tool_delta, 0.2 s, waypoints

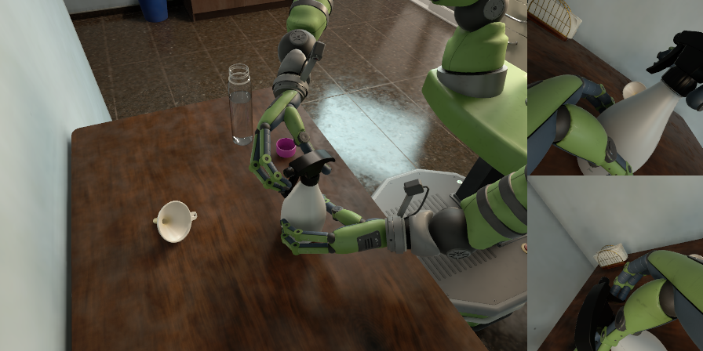R 69 420 392, 42 50 -76, -87 -1 -49, 68, tips 15 1 146, 23 82 144, 6 87 144. L 84 536 398, -61 37 70, 76 0 66, 88, tips 15 9 145, 24 -93 144, 6 -94 144. Camera 1345, 0 73 68, 100 0 0

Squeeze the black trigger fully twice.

R500497500500500500485t500503500i500499500m500495499 L500500500500500500485t501484503i498513499m500509499
